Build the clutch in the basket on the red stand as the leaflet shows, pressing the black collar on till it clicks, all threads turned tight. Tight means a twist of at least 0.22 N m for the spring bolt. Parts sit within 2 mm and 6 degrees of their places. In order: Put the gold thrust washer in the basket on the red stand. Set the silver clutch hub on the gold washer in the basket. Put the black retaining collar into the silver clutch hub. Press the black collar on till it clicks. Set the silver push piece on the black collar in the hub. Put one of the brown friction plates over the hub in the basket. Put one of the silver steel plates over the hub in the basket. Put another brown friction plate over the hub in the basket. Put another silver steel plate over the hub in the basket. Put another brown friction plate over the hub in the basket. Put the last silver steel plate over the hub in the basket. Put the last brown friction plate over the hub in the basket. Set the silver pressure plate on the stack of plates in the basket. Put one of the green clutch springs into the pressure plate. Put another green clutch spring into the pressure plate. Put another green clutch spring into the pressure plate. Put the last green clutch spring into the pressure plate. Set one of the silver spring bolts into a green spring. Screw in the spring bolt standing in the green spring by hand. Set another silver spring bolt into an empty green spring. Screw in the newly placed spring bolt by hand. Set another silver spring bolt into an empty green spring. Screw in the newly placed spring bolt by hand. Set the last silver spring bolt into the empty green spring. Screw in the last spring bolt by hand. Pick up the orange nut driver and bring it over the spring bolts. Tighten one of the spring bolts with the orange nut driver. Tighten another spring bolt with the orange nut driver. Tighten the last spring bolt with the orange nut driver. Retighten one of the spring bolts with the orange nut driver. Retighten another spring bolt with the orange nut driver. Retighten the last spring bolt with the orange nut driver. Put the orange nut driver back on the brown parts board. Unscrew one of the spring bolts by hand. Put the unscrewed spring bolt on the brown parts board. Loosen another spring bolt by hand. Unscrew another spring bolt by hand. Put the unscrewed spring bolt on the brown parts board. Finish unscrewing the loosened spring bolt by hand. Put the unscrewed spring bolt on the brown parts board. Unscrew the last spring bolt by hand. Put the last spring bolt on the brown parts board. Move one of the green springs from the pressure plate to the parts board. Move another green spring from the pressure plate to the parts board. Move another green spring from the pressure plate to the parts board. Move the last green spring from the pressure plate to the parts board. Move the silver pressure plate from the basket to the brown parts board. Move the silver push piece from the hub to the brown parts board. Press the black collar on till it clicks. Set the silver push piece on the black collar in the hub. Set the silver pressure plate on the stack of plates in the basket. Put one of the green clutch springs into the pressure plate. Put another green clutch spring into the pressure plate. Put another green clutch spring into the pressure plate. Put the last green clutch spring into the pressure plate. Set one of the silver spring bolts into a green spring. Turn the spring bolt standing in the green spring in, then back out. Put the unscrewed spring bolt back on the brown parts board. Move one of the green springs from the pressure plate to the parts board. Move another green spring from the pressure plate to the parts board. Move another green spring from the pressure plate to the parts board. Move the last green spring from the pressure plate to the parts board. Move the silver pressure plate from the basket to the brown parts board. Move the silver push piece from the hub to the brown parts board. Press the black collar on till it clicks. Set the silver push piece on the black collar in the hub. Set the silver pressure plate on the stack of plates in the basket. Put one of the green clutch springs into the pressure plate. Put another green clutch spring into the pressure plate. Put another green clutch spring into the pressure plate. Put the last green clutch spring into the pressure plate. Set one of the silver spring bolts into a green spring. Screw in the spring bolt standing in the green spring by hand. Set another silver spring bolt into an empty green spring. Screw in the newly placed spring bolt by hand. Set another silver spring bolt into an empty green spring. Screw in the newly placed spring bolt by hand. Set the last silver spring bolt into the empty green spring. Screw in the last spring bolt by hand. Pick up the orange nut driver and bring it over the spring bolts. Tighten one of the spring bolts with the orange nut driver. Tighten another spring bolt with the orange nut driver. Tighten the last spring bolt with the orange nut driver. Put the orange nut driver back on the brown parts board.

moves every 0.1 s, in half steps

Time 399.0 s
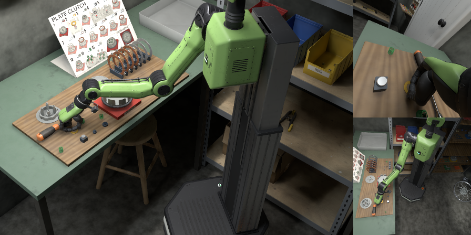C543 R406858614500600500404500472000t518535605i520548606m507545564r490542557e498815643

R506496500500500502500t500497502i499508502m500499503r500499502
R512494499498500504500t499488502i497520502m500500505r500498506
R514494501498500506500t499486502i497523501m500499508r500498507
R514494501t499489500i498518500r500499506
Rt499494499m499500505
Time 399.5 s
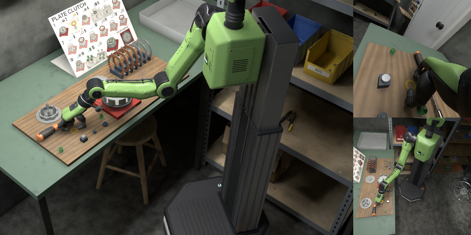C543 R408857614497600499404497472022t516521607i517573608m507543572r490540565e502817643

hold
Rt500499500
R500500500
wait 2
R500504500
R500508500
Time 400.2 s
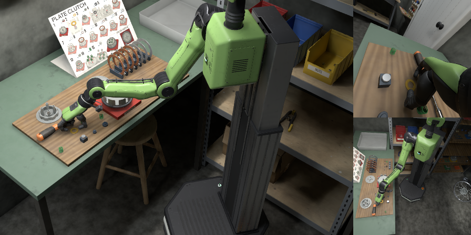C543 R408857614497600499404497472025t516519607i517575608m506544574r490540566e502818643

R500508500
R500506500
hold
hold
R500502500
hold
Rt500499500
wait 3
R500502500
R500504500
hold
